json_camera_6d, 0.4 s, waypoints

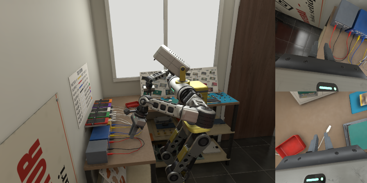R 119 45 1754, 4 76 65, 100 -6 1, 21. L -34 238 916, -37 90 23, -22 -33 92, 21. Base. Camera 740, -6 -94 -34
{"right": {"position": [0.119, 0.045, 1.754], "rotation": [-0.050, -0.647, 0.761, 0.998, -0.065, 0.011], "gripper": 0.021}, "left": {"position": [-0.034, 0.238, 0.916], "rotation": [-0.902, -0.289, -0.321, -0.223, -0.325, 0.919], "gripper": 0.021}, "base": [0.000, 0.000, 0.000]}

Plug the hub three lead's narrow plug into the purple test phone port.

{"right": {"position": [0.145, 0.050, 1.775], "rotation": [0.235, -0.644, 0.728, 0.961, 0.040, -0.275], "gripper": 0.021}, "left": {"position": [-0.034, 0.238, 0.916], "rotation": [-0.902, -0.289, -0.322, -0.224, -0.325, 0.919], "gripper": 0.021}, "base": [0.000, 0.000, 0.000]}
